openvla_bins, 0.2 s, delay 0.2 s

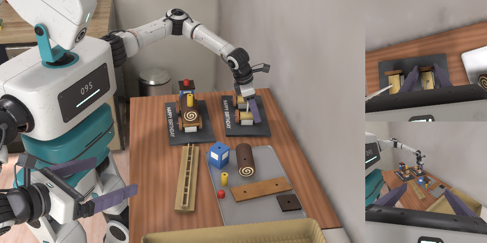R -159 121 856, 64 -15 76, 75 36 -56, 128. L 284 -26 1491, 35 74 57, 0 61 -79, 51. Base. Camera 929, -2 -80 -60

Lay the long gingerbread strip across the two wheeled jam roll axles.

128 128 128 128 128 128 255 128 128 128 128 128 128 131 128 128 128
